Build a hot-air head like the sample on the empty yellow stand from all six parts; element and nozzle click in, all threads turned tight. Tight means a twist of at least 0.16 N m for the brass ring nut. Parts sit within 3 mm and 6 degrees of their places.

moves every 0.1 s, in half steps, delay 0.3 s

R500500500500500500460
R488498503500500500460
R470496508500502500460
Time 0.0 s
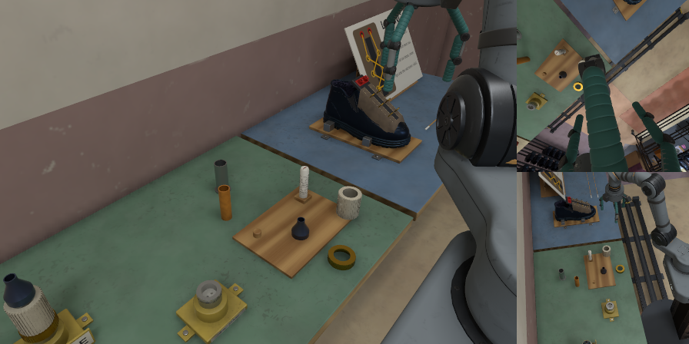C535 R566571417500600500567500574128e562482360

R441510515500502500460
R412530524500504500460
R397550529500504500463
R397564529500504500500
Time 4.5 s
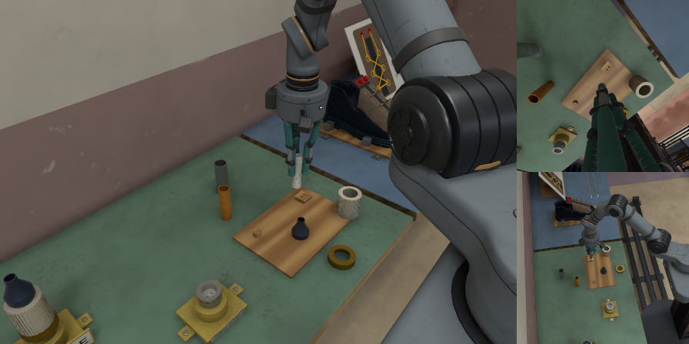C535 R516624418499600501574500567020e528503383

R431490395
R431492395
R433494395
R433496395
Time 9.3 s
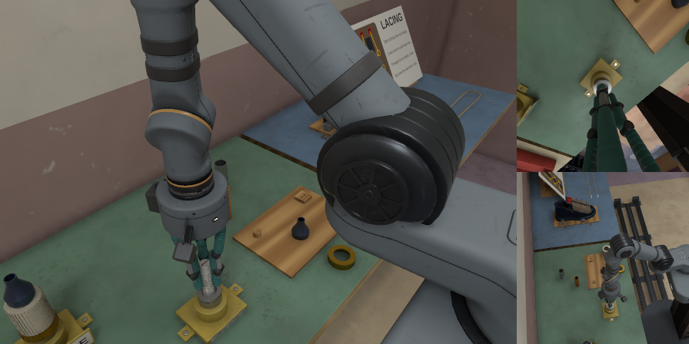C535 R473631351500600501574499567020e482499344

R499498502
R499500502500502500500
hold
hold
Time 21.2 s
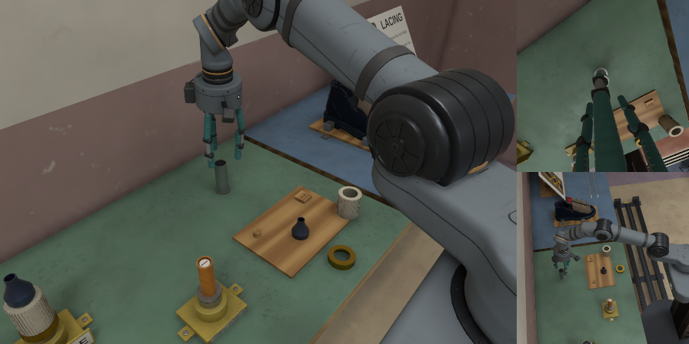C535 R473626439495600508550496587066e505527387

hold
R498500499
hold
R500502500500500500497
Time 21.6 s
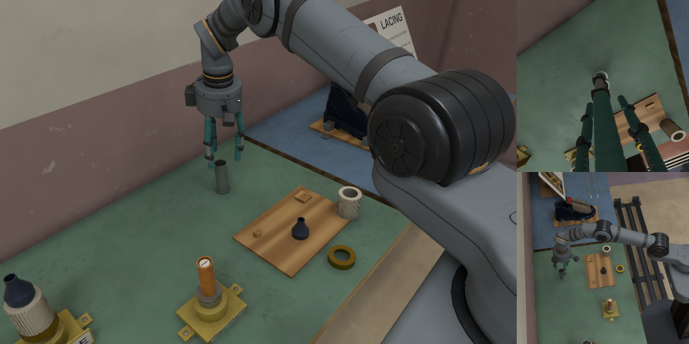C535 R473628440494599509550495587066e505529388

R499514502502500501500
R498530504
R498552505
R497566507
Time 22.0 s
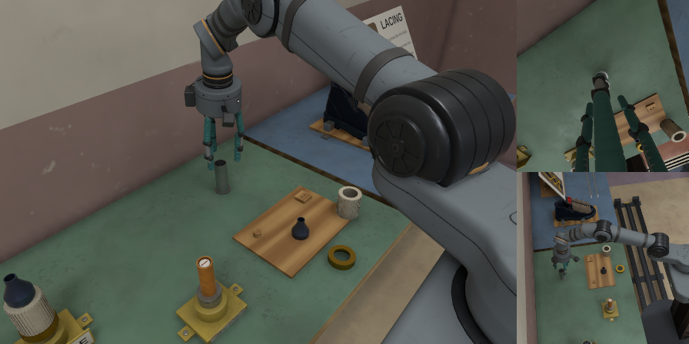C535 R473628440494599509550495587065e505529388

R496566509
R497556507
R498538505
R498520504
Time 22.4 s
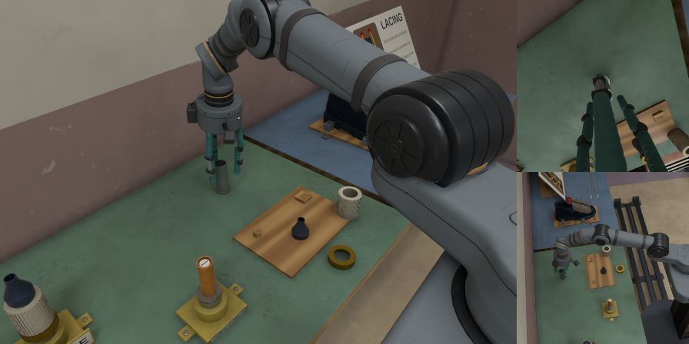C535 R472642441494599509550495587063e503541390

R499508502
hold
hold
hold
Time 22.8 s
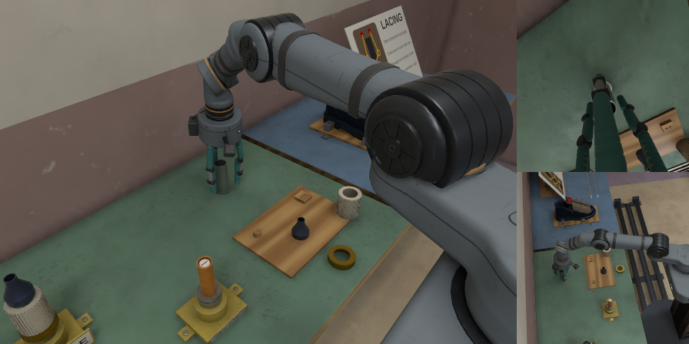C535 R472647442494599510550495587063e503547390

R500500500500500500461
R499502502
hold
R500502500
hold
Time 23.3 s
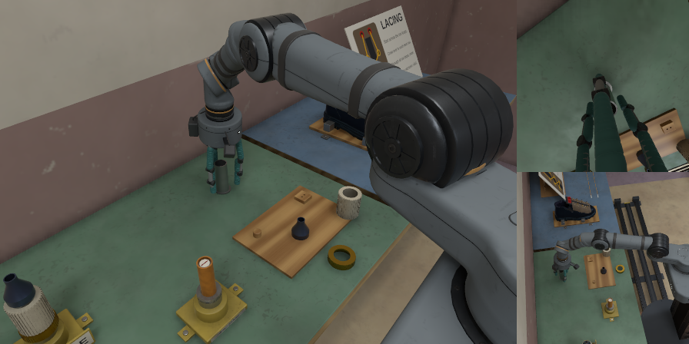C535 R472648442494599510550494587061e503547390

hold
hold
hold
R498480499
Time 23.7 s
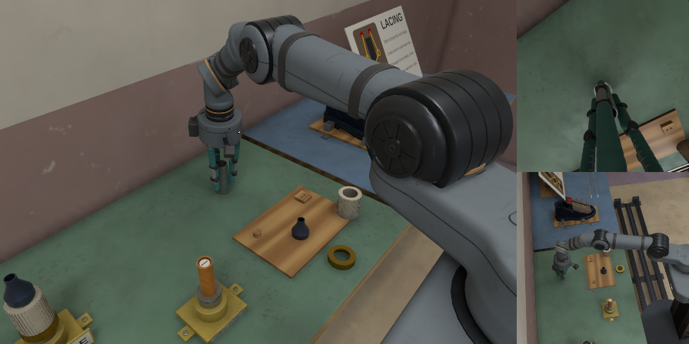C535 R472648442494599510550494587033e503547390

R499456497
R501422487
R502400470496500498500
R502396446495498496500
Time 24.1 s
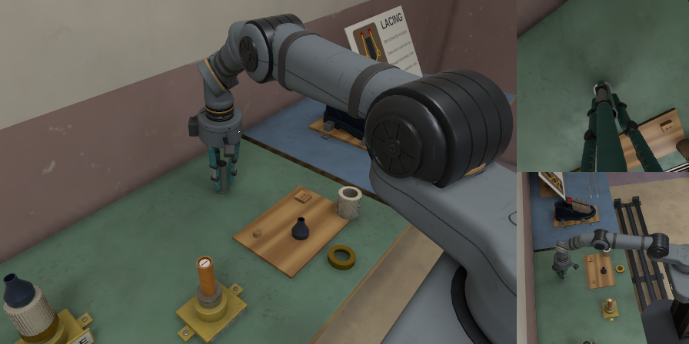C535 R471647442494599510550494587032e503545390

R502408422495498496500
R501426404495498496500
R502438393495498496500
R502450389493498497500
